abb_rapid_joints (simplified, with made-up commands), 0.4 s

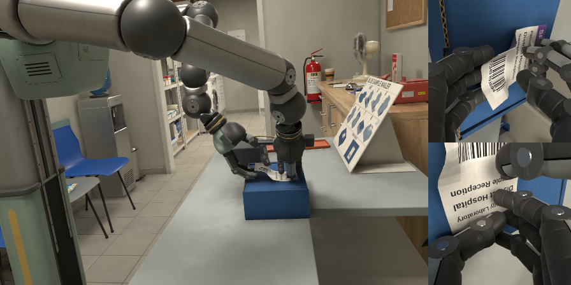R joints 77 30 -102 72 -41 18 52, 625 -60 90, 6 58 -81, 9 81 59, 0, tips 0 -2 142, 23 3 146, 0 10 149, -23 -1 144. L joints 91 -3 -124 98 -60 -42 5, 542 -55 103, 62 -6 -78, 78 -8 62, 31, tips 0 26 144, 23 -14 147, 0 -22 146, -23 -14 147. Torso joints 835. Base. Camera 501 -980 393, -7 97 -22, 99 5 -10
T_ROB_R: MoveAbsJ [77.2,30.2,-102.3,72.5,-41.2,18.2,52.0], v10, fine, tool0;
T_ROB_R: g_MoveTo 0.0;
T_ROB_R: Set_thumb [0.0,-2.3,142.4];
T_ROB_R: Set_index [23.0,3.4,145.7];
T_ROB_R: Set_middle [0.0,10.1,148.6];
T_ROB_R: Set_ring [-23.0,-1.0,144.4];
T_ROB_L: MoveAbsJ [91.4,-3.2,-123.5,98.2,-60.0,-41.9,5.4], v10, fine, tool0;
T_ROB_L: g_MoveTo 30.6;
T_ROB_L: Set_thumb [0.0,26.0,144.5];
T_ROB_L: Set_index [23.0,-14.4,146.6];
T_ROB_L: Set_middle [0.0,-22.4,146.0];
T_ROB_L: Set_ring [-23.0,-14.2,147.0];
Set_torso [834.5];
Set_base [0.0,0.0,0.0];

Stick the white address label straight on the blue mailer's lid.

T_ROB_R: MoveAbsJ [77.0,29.8,-102.5,71.8,-41.3,18.6,51.9], v10, fine, tool0;
T_ROB_R: Set_thumb [0.0,-3.7,143.2];
T_ROB_R: Set_index [23.0,3.2,145.3];
T_ROB_R: Set_middle [0.0,2.3,145.8];
T_ROB_R: Set_ring [-23.0,1.5,146.0];
T_ROB_L: MoveAbsJ [91.4,-3.1,-123.5,98.3,-60.0,-41.8,5.4], v10, fine, tool0;
T_ROB_L: g_MoveTo 8.8;
T_ROB_L: Set_thumb [0.0,25.8,144.9];
T_ROB_L: Set_index [23.0,-14.5,146.6];
T_ROB_L: Set_middle [0.0,-12.2,146.2];
T_ROB_L: Set_ring [-23.0,-14.3,146.9];
